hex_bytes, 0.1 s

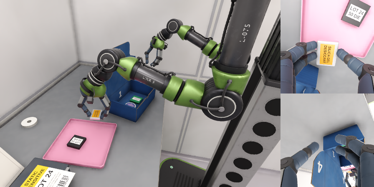R 81 358 919, -28 92 -28, 69 -1 -72, 30, tips 0 -24 146, 12 23 146, -12 23 146. L -150 420 506, 0 100 0, -100 0 -1, 35, tips 0 26 145, 12 -26 146, -12 -26 147. Base. Camera 512, 3 53 85, 100 -6 0

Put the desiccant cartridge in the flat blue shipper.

800800800800800800C3280080080080080080080080080077773D7D17FD7F8862D68800800800800800800800800800800800800
